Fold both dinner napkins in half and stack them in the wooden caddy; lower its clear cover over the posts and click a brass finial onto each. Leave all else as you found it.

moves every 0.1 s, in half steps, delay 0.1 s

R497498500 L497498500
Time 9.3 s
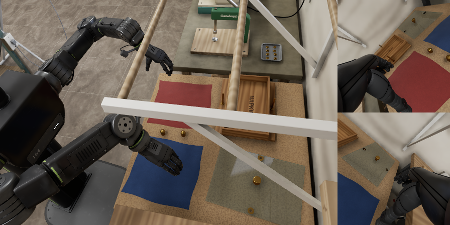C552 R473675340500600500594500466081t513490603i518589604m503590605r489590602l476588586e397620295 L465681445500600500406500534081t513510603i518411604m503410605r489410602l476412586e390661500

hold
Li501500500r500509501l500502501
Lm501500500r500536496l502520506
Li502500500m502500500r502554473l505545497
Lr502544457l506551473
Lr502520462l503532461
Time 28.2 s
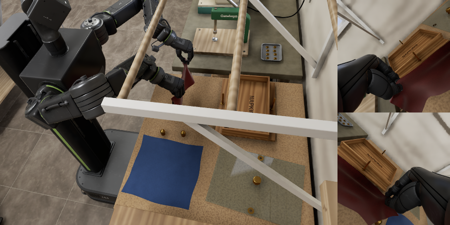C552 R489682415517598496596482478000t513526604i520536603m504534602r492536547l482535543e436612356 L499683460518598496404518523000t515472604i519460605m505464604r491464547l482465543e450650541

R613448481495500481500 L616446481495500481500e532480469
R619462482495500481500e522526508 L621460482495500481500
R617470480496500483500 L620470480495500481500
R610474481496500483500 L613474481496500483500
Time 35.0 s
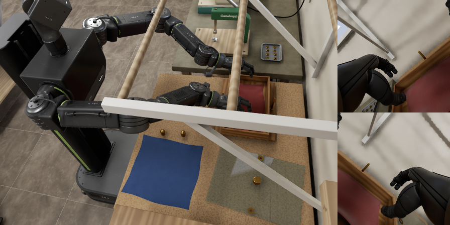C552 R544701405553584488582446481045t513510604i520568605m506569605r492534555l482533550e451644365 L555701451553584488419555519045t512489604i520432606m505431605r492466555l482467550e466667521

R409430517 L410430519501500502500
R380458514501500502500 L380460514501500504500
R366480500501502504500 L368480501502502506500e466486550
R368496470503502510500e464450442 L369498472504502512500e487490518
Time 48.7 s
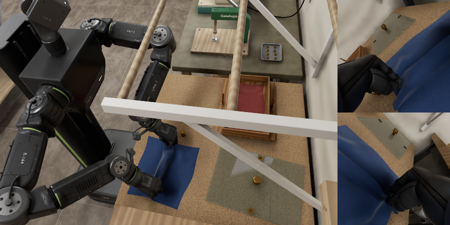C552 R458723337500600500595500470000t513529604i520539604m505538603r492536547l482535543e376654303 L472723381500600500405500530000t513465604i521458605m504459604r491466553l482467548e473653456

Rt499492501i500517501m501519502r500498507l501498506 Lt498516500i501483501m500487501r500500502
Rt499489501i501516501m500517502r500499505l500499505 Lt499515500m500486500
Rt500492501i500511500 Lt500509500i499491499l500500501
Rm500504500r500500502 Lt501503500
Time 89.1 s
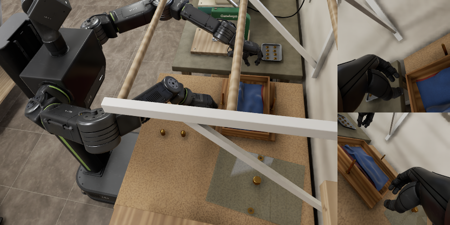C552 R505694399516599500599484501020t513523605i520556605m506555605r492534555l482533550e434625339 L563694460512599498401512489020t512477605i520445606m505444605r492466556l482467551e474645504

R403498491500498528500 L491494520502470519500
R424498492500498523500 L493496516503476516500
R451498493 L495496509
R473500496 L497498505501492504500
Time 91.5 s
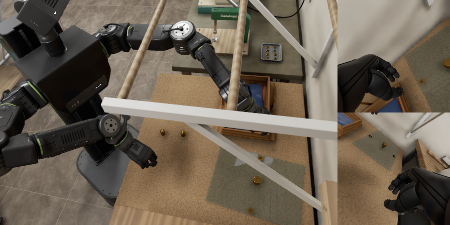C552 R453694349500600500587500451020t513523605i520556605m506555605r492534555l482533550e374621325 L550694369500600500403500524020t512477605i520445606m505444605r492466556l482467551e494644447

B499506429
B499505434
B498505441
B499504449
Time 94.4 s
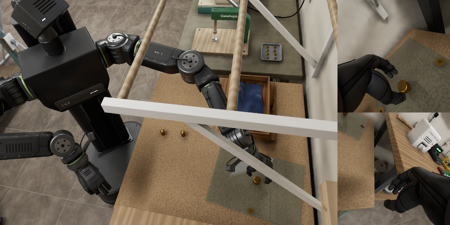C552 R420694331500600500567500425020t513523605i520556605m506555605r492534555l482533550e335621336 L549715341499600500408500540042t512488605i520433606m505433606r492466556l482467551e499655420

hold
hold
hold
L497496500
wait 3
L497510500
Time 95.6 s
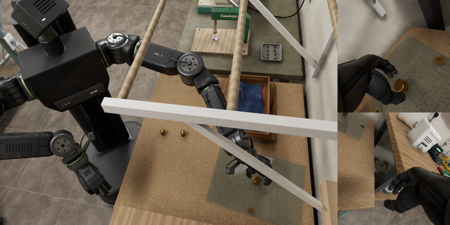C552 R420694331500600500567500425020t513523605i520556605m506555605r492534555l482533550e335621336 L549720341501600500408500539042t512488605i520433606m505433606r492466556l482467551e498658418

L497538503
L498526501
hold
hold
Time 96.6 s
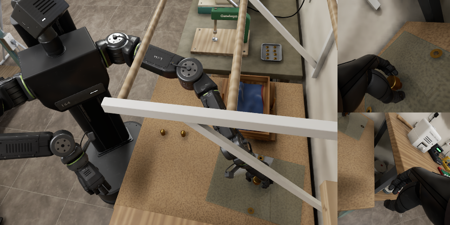C552 R420694331500600500567500425020t513523605i520556605m506555605r492534555l482533550e335621336 L549726341501600500408501539032t512483605i520438606m505437606r492466556l482467551e497661417

Lt500495500i500507500m500506500
Lt500495500i500508500m500506500
Lt500495500i500508500m500506500
Lt500500499i500508500m500506500
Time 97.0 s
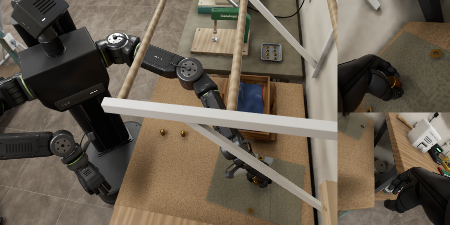C552 R420694331500600500567500425020t513523605i520556605m506555605r492534555l482533550e335621336 L549726341501600500408501539020t512478605i520447606m505445606r492466556l482467551e497661417

Li500505499m500506499
Lt500497499m500502499
Lt501490498i499505498m500502499r500500499l500500499
Lt502484497i499507498m500503498r500500497l500500498
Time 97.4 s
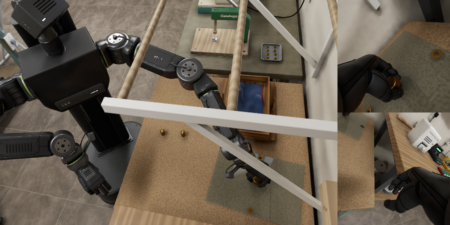C552 R421694331500600500567500425020t513523605i520556605m506555605r492534555l482533550e335621336 L549726341501600500408500539016t512478604i520451606m505449605r492466556l482467550e497661417

Lt502481495i498509497m500506497l501500498
Lt502483495l501500498
Lt501489497i498507497m499504498r500500498l501500498
Lr500500498
Lr500500498l500500498
Li498507498r500500498l500500498
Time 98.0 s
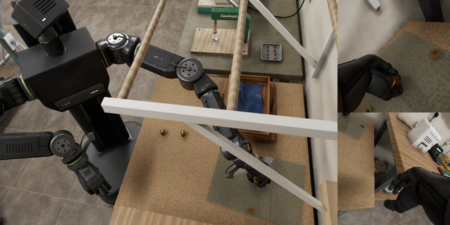C552 R421694331500600500567500425020t513523605i520556605m506555605r492534555l482533550e335621336 L549726341501600500408501539013t512476604i520451605m505449605r492466552l483467547e497661417

hold
Lr500500498l500500498
hold
hold
L497494503r500499499l500499499
L497492503
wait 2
Lt501490497r499499499l500499499
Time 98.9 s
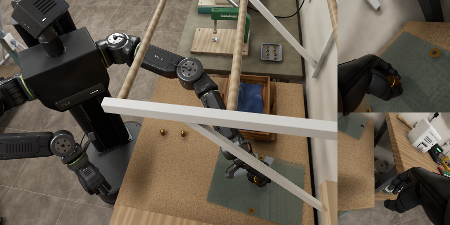C552 R421694331500600500567500425020t513523605i520556605m506555605r492534555l482533550e335621336 L549726341501600500408501539013t512476604i520451606m505449605r492465548l482466544e497661417

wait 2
L496486501
L496476501
L496464501
L497454503502500499500
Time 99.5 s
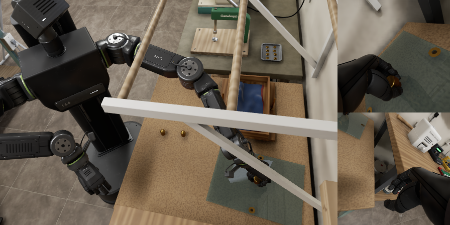C552 R421694331500600500567500425020t513523605i520556605m506555605r492534555l482533550e335621336 L549724341501600500408501539013t512476604i520451606m505449605r491465547l482465543e497659418

L497438503505500496500t501488497i499508497m500505498r500499499e500466500
L496424501506500495500t501487496i499509497
L496414501505500493500t501485496i498509497m500506498
L494412505507500492500
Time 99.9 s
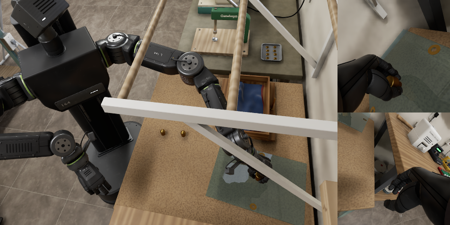C552 R421694331500600500567500425020t513523605i520556605m506555605r492534555l482533550e335621336 L549713341503600503408502539011t512474604i521452605m505450604r491464547l482465543e498654418

L490414513507504492500i498509497
L486418527506508495500t502488496m500506497
L479432553505514496500
L470446578503520497500e533466602
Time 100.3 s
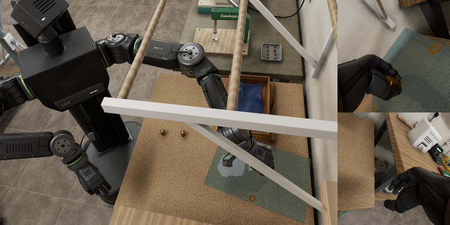C552 R421694331500600500567500425020t513523605i520556605m506555605r492534555l482533550e335621336 L547701344507600505409504542010t512474604i521453605m505449605r491464547l482465543e501647425

L464462598502526499500
L460472609500530500500
L459478615501534502500
L462482615501536502500
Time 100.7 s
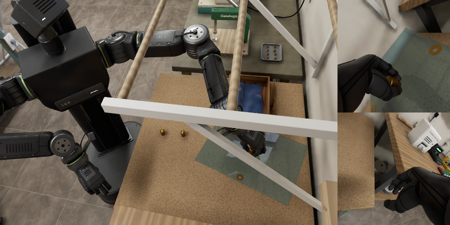C552 R421694331500600500567500425020t513523605i520556605m506555605r492534555l482533550e335621336 L542696360509600504417505556010t512474604i521454605m505449605r491464547l482465543e506645446

L471484613501538502500
L478486610501542502500
L489490601501544502500
L498492594501546502500
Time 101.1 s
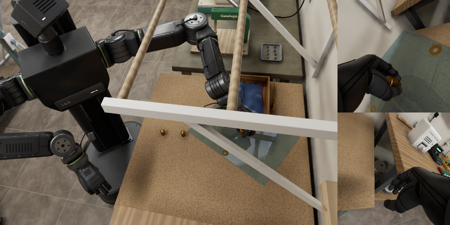C552 R421694331500600500567500425020t513523605i520556605m506555605r492534555l482533550e335621336 L538694376509600503429504570010t512474604i521454605m505449605r491464547l482465543e505648463

L506494585500546500500
L511496581500546500500
L514496578500546500500
L515496580500546500500
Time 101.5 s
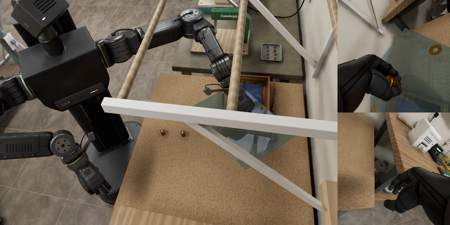C552 R421694331500600500567500425020t513523605i520556605m506555605r492534555l482533550e335621336 L540694391510600501452504588010t512474604i521454605m505449605r491464547l482465543e501653482

L516496577500546500500
L516496577500546500500
L516496577500546500500t503487496i498507497m500508496e479522535
L516496577500546500500
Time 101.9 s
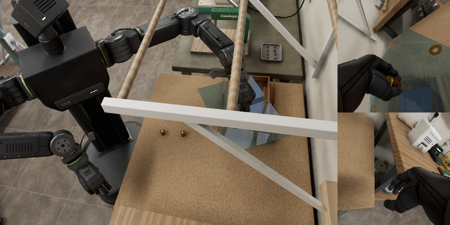C552 R421694331500600500567500425020t513523605i520556605m506555605r492534555l482533550e335621336 L542694402510600499473504596010t512474604i521454605m505449605r491464547l482465543e498655489

L515496576500546500500
L513498577500546500500
L513498577500544500500
L515496576500544500500
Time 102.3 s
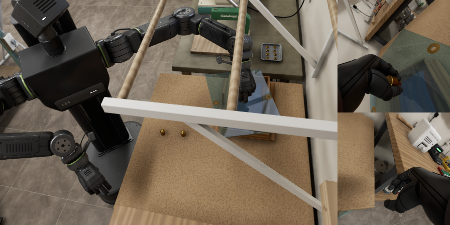C552 R421694331500600500567500425020t513523605i520556605m506555605r492534555l482533550e335621336 L545695415509600496501504600010t513474604i521454605m505449605r491464547l482465543e494659494

L514496568500540500500
L512496560500536500500
L508496545500528500500
L505494535500520500500
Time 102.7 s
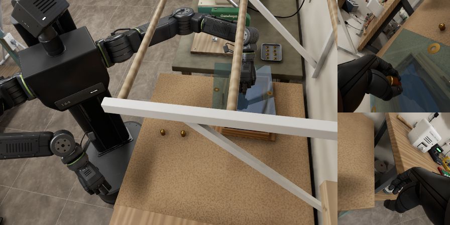C552 R421694331500600500567500425020t513523605i520556605m506555605r492534555l482533550e335621336 L548695425508599494522504597010t513474604i521454605m505449605r491464547l482465543e494660495

Lt500487497i498506498
hold
L498496504
hold
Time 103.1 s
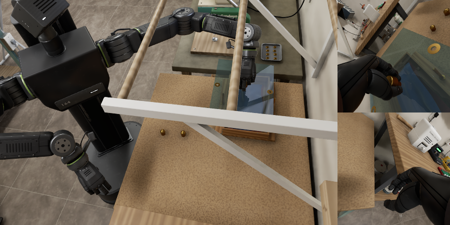C552 R421694331500600500567500425020t513523605i520556605m506555605r492534555l482533550e335621336 L548695428507599493526505596011t512474604i520453605m505449605r491464547l482465543e494659495

hold
hold
hold
hold
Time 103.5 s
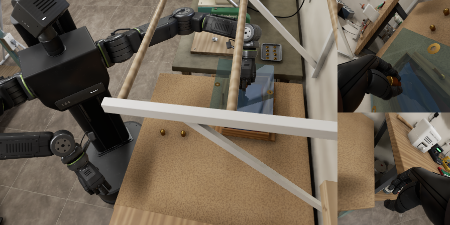C552 R421694331500600500567500425020t513523605i520556605m506555605r492534555l482533550e335621336 L548695428507600494526504596011t512474604i520453605m505449605r491464547l482465543e494659495

L497496500
L497498500500502500500
hold
hold
hold
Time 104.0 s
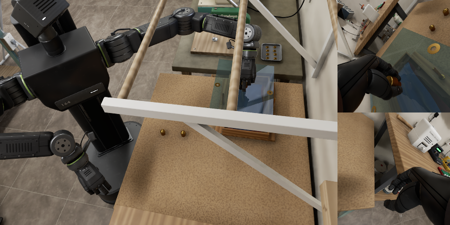C552 R421694331500600500567500425020t513523605i520556605m506555605r492534555l482533550e335621336 L548695428507600494527504596011t512474604i520453605m505449605r491464547l482465543e494659495

L501502502500498497500
L508510501501498494500
L517520499498498491500
L524528498498498488500
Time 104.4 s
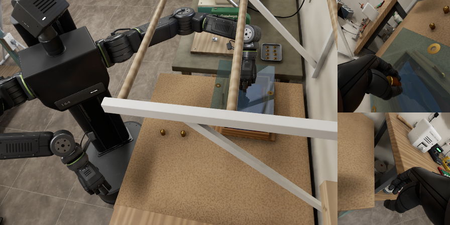C552 R421694331500600500567500425020t513523605i520556605m506555605r492534555l482533550e335621336 L550697428509599494527504596011t512474604i520453605m505449605r491464547l482465543e494659494

L524528498497498490500
L520522499498498491500
L512512498
L504504499
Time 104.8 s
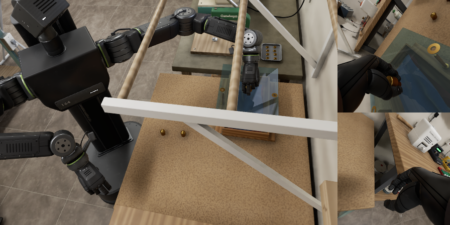C552 R421694331500600500567500425020t513523605i520556605m506555605r492534555l482533550e335621336 L554702427513599493526504597011t512474604i520453605m505449605r491464547l482465543e495659493

hold
hold
hold
L497500500
L496506498
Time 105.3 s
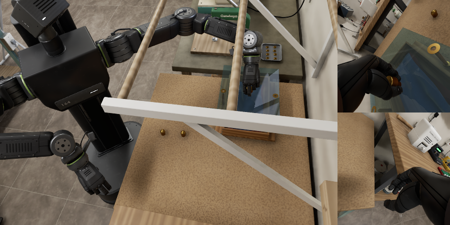C552 R421694331500600500567500425020t513523605i520556605m506555605r492534555l482533550e335621336 L554702427514599493526503597011t512474604i520453605m505449605r491464547l482465543e495659493

L496510498
L497512500
L496512501
L496510501
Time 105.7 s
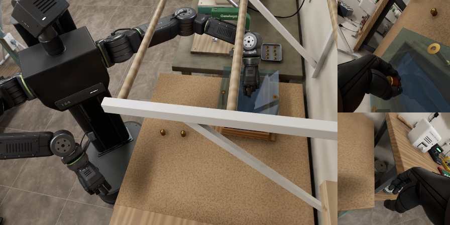C552 R421694331500600500567500425020t513523605i520556605m506555605r492534555l482533550e335621336 L554705427514599493526503597011t512474604i520453605m505449605r491464547l482465543e495659493

L496506501
hold
hold
hold
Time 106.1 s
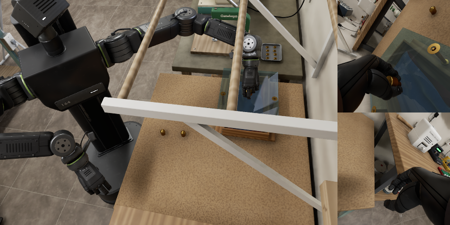C552 R421694331500600500567500425020t513523605i520556605m506555605r492534555l482533550e335621336 L554707427514599493526503597011t512474604i520453605m505449605r491464547l482465543e495659493

L498504501
L498516501
L497526500
L496530501t501486495i499505498
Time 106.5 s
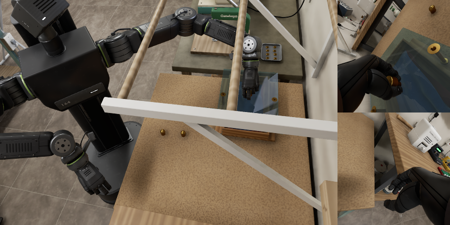C552 R421694331500600500567500425020t513523605i520556605m506555605r492534555l482533550e335621336 L554709427514599493526503597011t512474604i520453605m505449605r491464547l482465543e495659492

L496528501
L496522501
L496512501
hold
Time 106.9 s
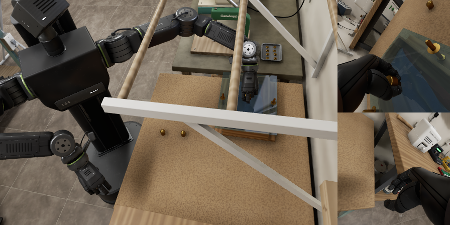C552 R421694331500600500567500425020t513523605i520556605m506555605r492534555l482533550e335621336 L554714427514599493526503597010t512474604i520453605m505449605r491464547l482465543e496659492

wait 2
L498500501t501493498i499503499m500504498
Lt501500500i500500501m500500501
Lt500501500i500499500m500499500
Lt500501500i500498500m500498500
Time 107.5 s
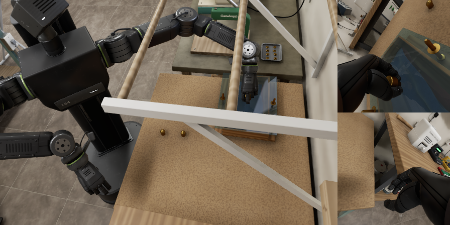C552 R420694331500600500567500425020t513523605i520556605m506555605r492534555l482533550e335621336 L554714427514599493526504597013t512476604i520453605m505448606r491464547l482465543e496659492

Lt500501500i500497500m500498499
Lt500502500i500496500m500497500
Lt500510500i501485500m500492500r500501503l500501503
Lt500515500i501481500m500490500
Lt501516500i500480500r500502506l501502505
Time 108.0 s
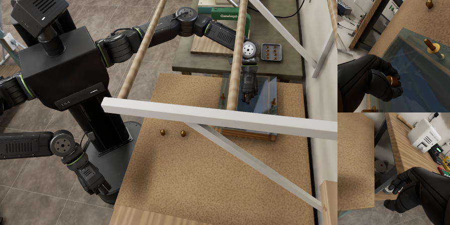C552 R420694331500600500567500425020t513523605i520556605m506555605r492534555l482533550e335621336 L554714427514599493526503597024t512480604i521444605m505442605r491465548l481466544e496659492

Lt501513500i498486499
Lt501509500i499499500m500498500r500500503l500500502
Li500505501r500500502l500500501
Lt501503500r500500502l500500501
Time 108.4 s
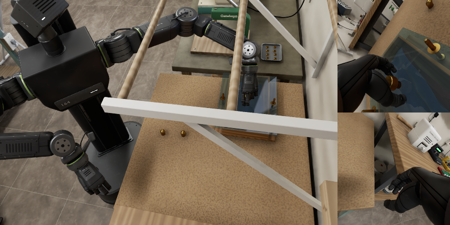C552 R420694331500600500567500425020t513523605i520556605m506555605r492534555l482533550e335621336 L554714427514599493526503597048t512492604i520429604m505436605r491466553l482467548e496659492

Lt501500500i500504500
Lt501499501i500502500l501500502
Lt500494501r500500501
Lt500493501
Lt500494500
hold
